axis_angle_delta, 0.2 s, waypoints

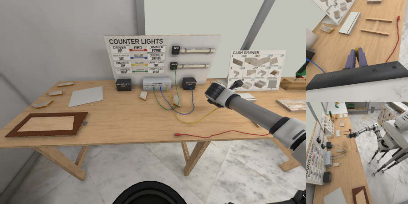R 676 -436 119, 38 -70 -60, -88 -48 0, 11. Base. Head -4 41. Camera 254 -6 511, 75 -5 -66, -7 -100 0

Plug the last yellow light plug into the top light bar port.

position: 0.8 3.9 2.9; rotation: 0.00 0.00 1.00 10.1; gripper: 0.0
base: 0.0 0.0 0.0
